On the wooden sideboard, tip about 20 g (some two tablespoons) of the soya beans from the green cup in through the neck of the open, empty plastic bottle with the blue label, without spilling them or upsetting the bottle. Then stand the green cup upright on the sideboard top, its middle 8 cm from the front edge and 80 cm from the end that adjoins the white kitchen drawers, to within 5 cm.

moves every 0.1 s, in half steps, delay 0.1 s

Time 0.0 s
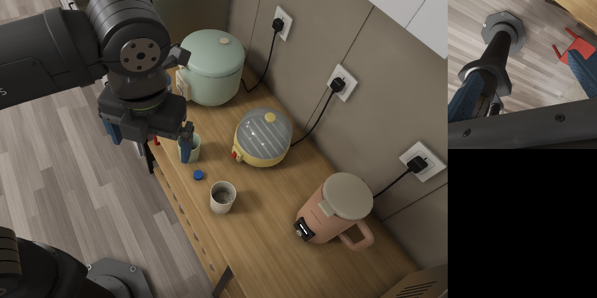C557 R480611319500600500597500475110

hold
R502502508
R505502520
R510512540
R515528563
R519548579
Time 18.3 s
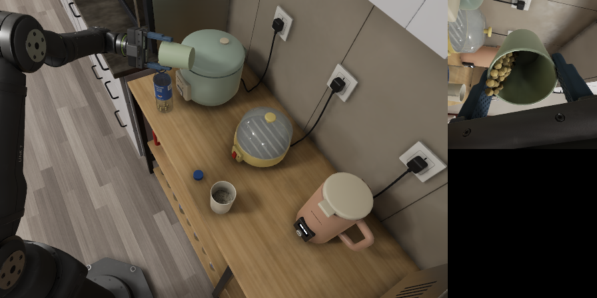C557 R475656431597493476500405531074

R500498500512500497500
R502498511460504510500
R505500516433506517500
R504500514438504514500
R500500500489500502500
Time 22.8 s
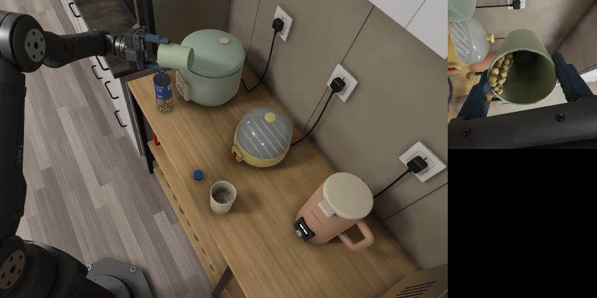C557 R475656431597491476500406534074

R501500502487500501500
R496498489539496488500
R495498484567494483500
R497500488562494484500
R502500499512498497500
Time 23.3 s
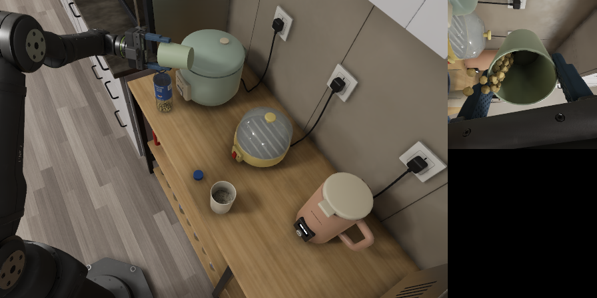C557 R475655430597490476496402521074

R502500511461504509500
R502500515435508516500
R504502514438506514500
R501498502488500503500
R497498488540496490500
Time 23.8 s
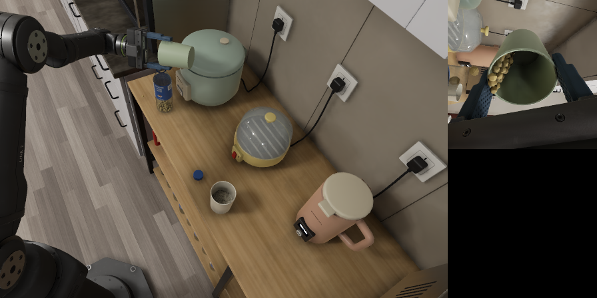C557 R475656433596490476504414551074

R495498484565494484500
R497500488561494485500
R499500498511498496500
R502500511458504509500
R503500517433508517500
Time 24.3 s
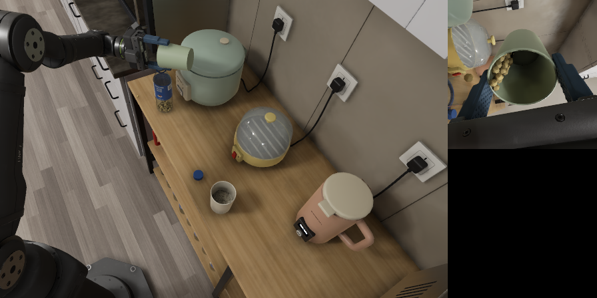C557 R475655430597490476495403522074

R504500514439506515500
R500500500489500502500
R497500488539496488500
R495498484564494483500
R497498488561494485500
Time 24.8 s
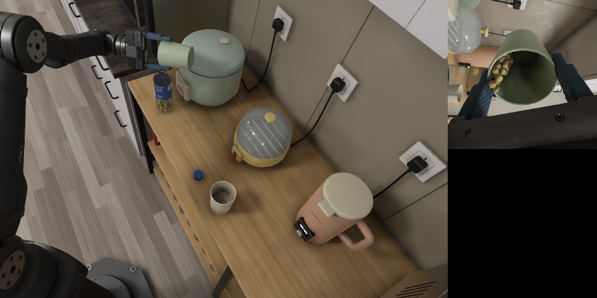C557 R475656431596489476498406533074

R500500500514498496500
R503502512460504510500
R505500516433508517500
R504500511439506515500
R500500500488500503500
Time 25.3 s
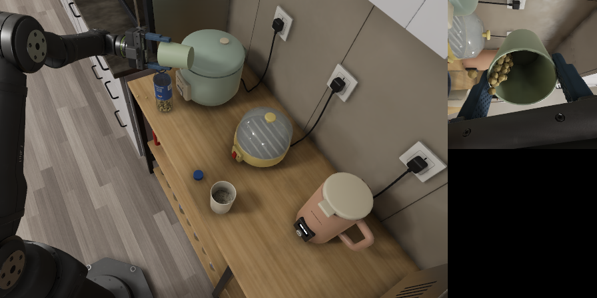C557 R475656432596490475502411546074

R496500489539496488500
R495498484566492482500
R497498488561494485500
R499500498512500497500
R503502512461506509500
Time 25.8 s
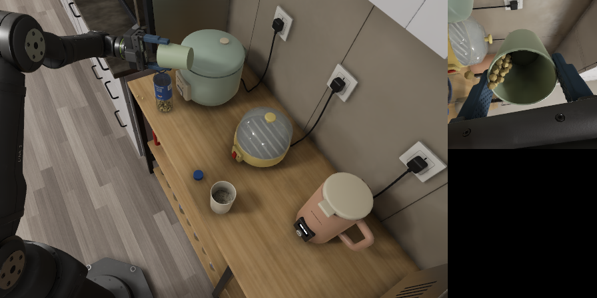C557 R474655430596489476492401514074

R505500516433508517500
R504500514437506515500
R500498500488500503500
R497500488540494490500
R495498484567492483500
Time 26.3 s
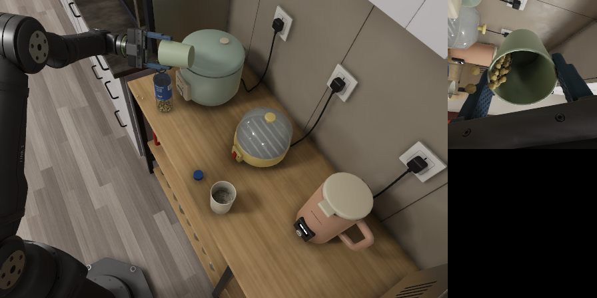C557 R475656432596489476501411545074

R496500489562494484500
R500500500511500496500
R503500510458504509500
R505500516435508516500
R504500514435508516500
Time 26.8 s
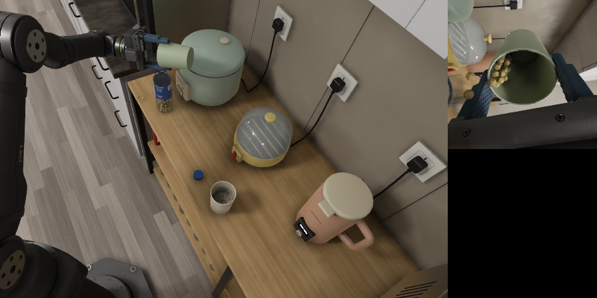C557 R475656431596488476497406535074

R502500508458504511500
hold
hold
hold
hold
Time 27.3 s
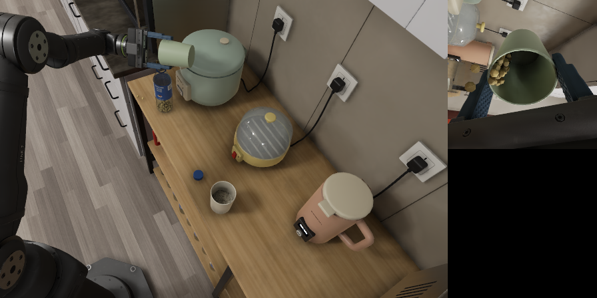C557 R475656433596489476504418557074

hold
hold
hold
hold
hold
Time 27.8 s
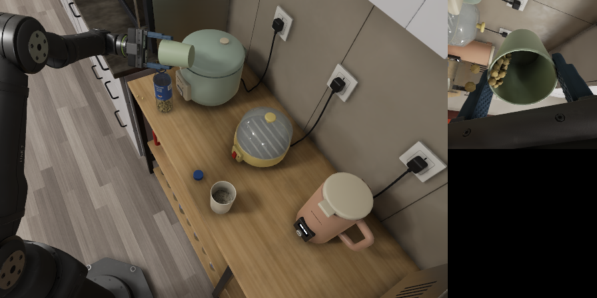C557 R475656433596489476504418557074

hold
hold
hold
hold
hold
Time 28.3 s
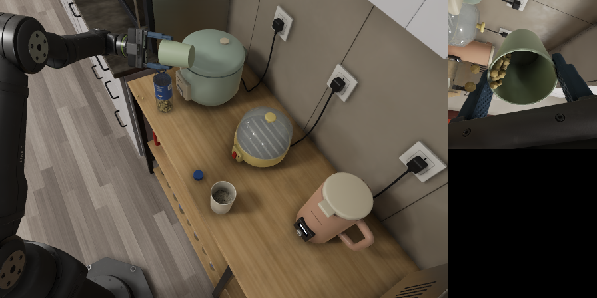C557 R475656433596489476504418557074

hold
hold
hold
R499500494528498492500
R496500486556494485500
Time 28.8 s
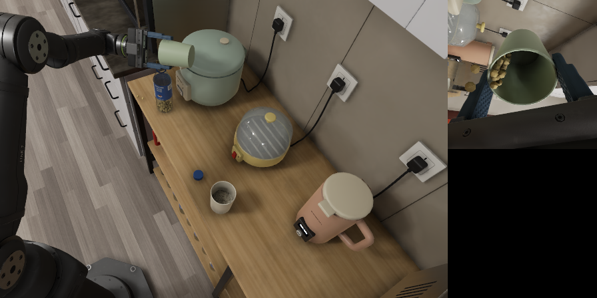C557 R475656433596489476504416555074

R494498482569492482500
R495498487561494485500
R500500500512500497500
R503500512458504509500
R505500516435508516500
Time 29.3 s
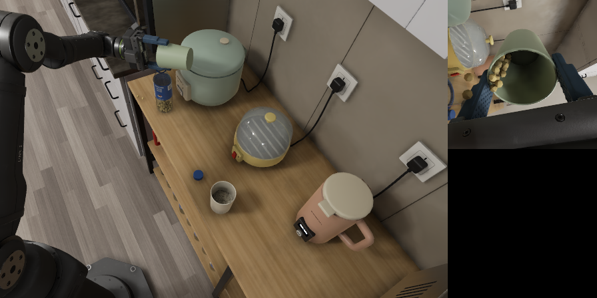C557 R475655431596488475494403523074

R503500512438508514500
R501500502486502504500
R498500489540494490500
R495500484565490484500
R496498486559492486500
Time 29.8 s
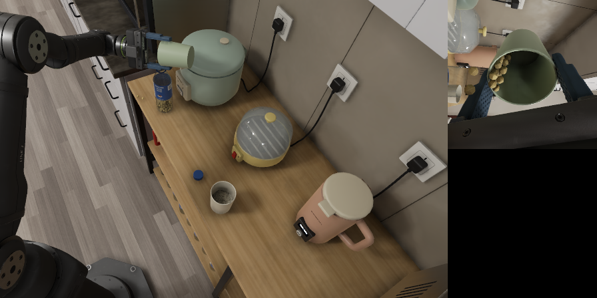C557 R475656431596488476496406533074

R499498498514500496500
R503500512458506509500
R503502517432508515500
R504500514433508517500
R503500510460506510500
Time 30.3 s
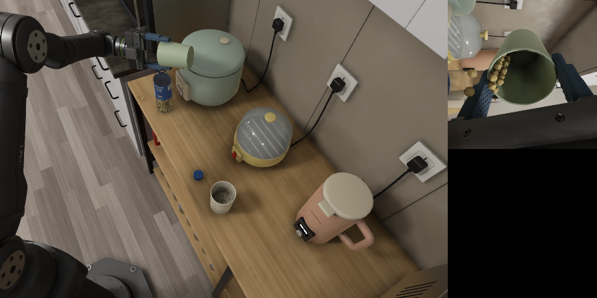C557 R475656432596487476500412547074

R502500503
hold
hold
hold
hold
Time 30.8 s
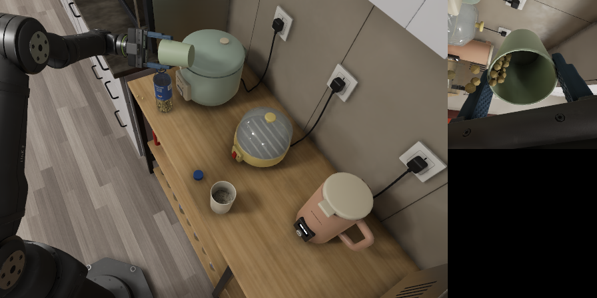C557 R475655433596488476504418557074

hold
hold
hold
hold
hold
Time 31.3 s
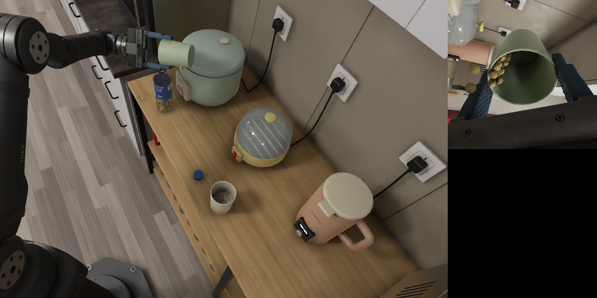C557 R475655433596488476504418557074

hold
hold
R502500499500500507500
R506502499503500517500
R510502497506500526500
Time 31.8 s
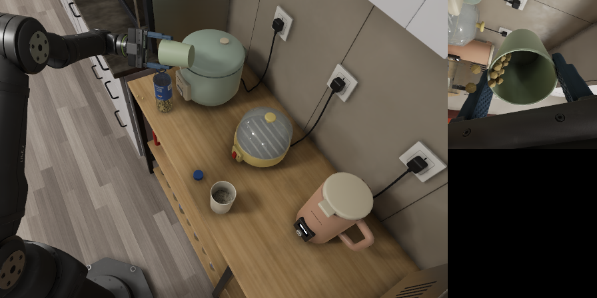C557 R475656433597491476507418557074

R511504498509500534500
R511504498509500539500
R512500497511500542500
R512494497513500546500
R510492494512498544500
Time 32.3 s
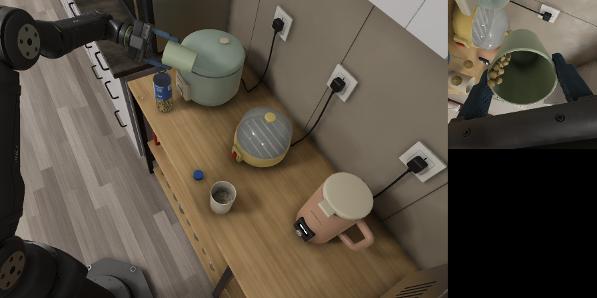C557 R479656432594526476535420549074

R515492479509498534500
R522496459505500525500
R536500432505500525500
R547504411506500529500
R552506399507502531500
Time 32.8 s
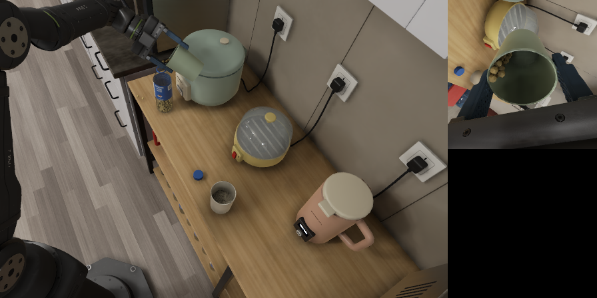C557 R485655421582554480557430544074

R552510399507502531500
R551512402509500530500
R549514403508500528500
R549516403506500526500
R552518399505500527500
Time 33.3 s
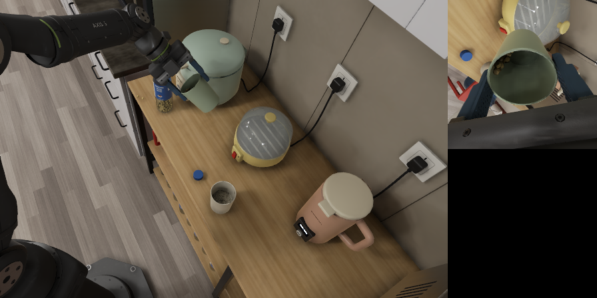C557 R499659394564575485574445539074

R549518403505500527500
R549518403506500526500
R549520403506500526500
R551524402506500526500
R551526402506500526500
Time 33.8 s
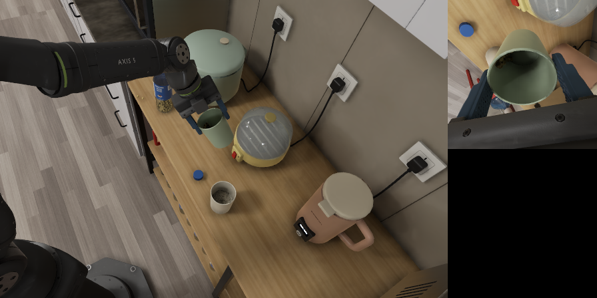C557 R512664368543590490586463536074

R550526400505500525500
R549528403505500525500
R549532403504500523500
R548534406504500523500
R547536407504500523500
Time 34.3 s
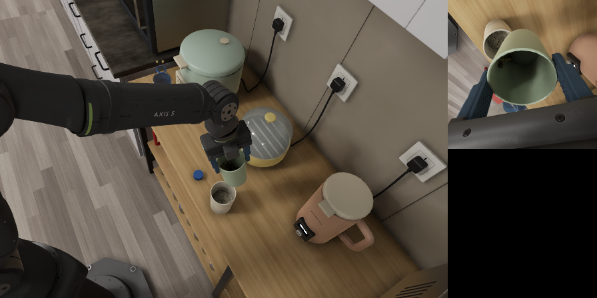C557 R525672342521598495592482535074

R548538408505500520500
R548544406505500520500
R545550412503500517500
R545556415502500515500
R544566418
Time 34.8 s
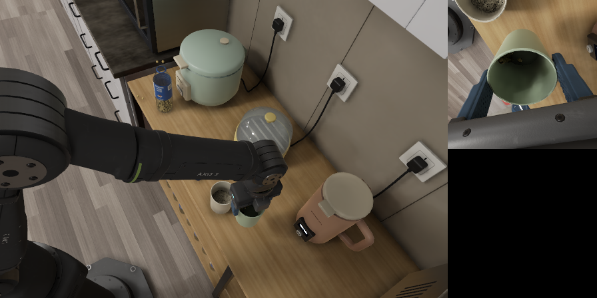C557 R537684318503600500594497534074

R539572428
R530574445
R522568463
R512552481
R506540490500502500500
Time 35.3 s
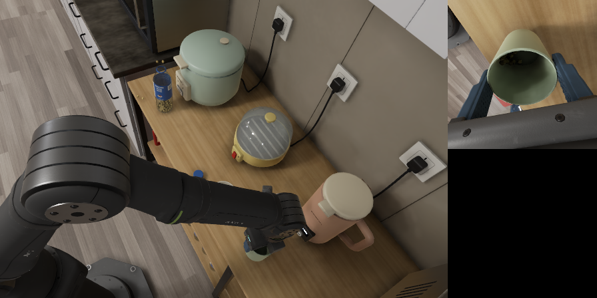C557 R545702303500600500594500534074

R501524497
R502512499500500500500
R500504500
hold
hold
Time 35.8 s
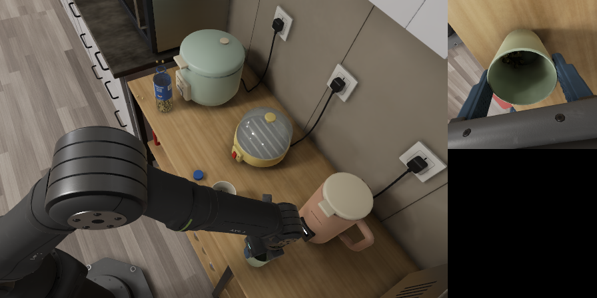C557 R546707302500600500594500534074

hold
hold
R498500501500500500527
hold
hold
hold
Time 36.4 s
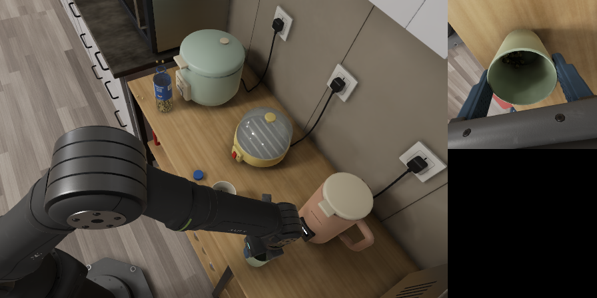C557 R546707302500600500594500534074

hold
hold
hold
hold
R500494500
R500480500
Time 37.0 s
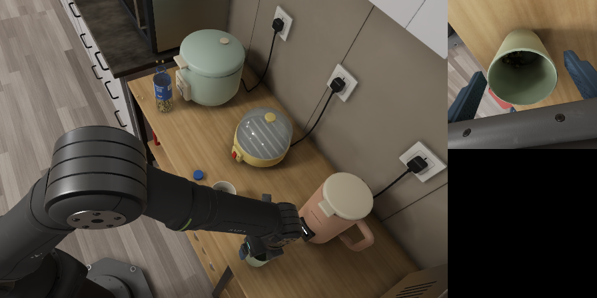C557 R546706302500600500594500534101

R500456500
R503428501
R500410500
R500402500
R500420500
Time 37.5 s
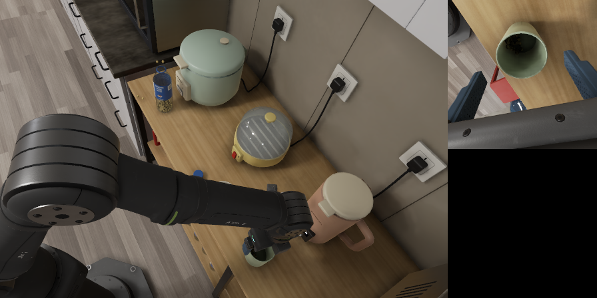C557 R546688302500600500594500534101

R500444500
R500470500
hold
R500498500
hold
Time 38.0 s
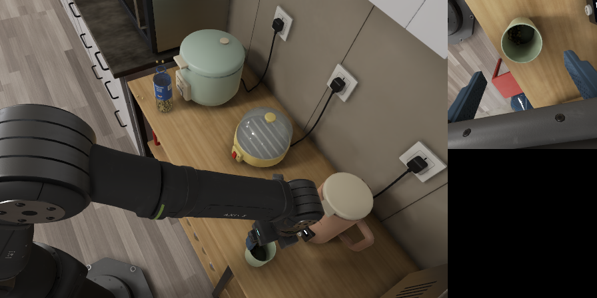C557 R546679302500600500594500534101

hold
hold
hold
hold
hold
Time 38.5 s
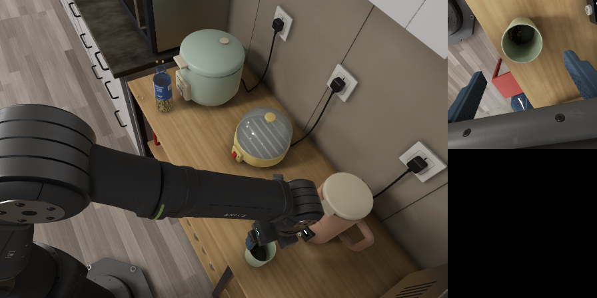C557 R546679302500600500594500534101

hold
hold
hold
hold
hold
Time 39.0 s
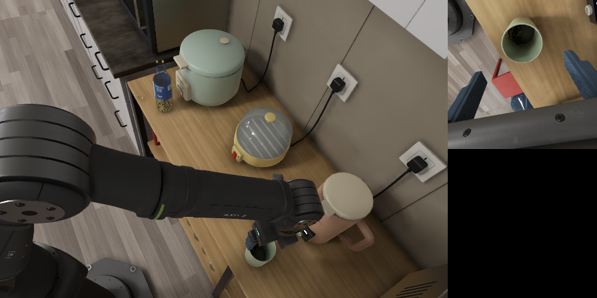C557 R546679302500600500594500534101

done
